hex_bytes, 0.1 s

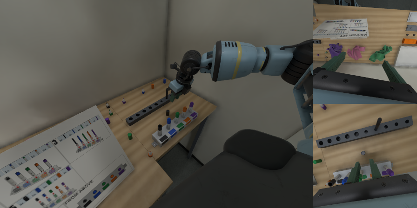R 93 379 462, -16 97 20, 76 -1 65, 28. L -502 33 28, 0 100 0, -86 0 -51, 110. Base. Head -31 42. Camera 524, 0 67 74, 100 0 0

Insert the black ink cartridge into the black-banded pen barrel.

8F98A484B800800800BEA800800800800800800000800800800800800
